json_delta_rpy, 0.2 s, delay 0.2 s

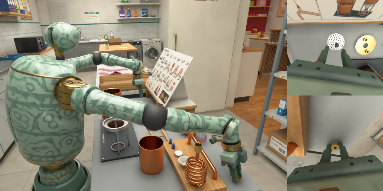R 566 -650 17, 6 -28 -96, 98 21 0, 25. L 608 98 120, 12 -8 -99, -57 -82 0, 40. Base. Camera -23 -925 582, 50 79 -36, 84 -54 -3

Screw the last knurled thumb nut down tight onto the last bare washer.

{"right": {"position": {"x": -0.6, "y": 0.2, "z": 1.1}, "grip": 0.00}}
